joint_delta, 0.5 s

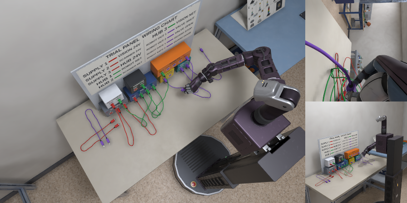R joints 65 47 -102 102 -26 23 28, 432 -6 145, 50 57 -65, -60 77 21, 3, tips 13 29 104, 13 50 105, 6 38 53, -9 35 47, -18 35 43. Torso joints 802. Base. Camera 80 473 1322, 32 -22 -92, -58 -81 -1

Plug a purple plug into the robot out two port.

R466546563527557344534497t501511497i502490497m500500500r500500500l500500500 B500500500
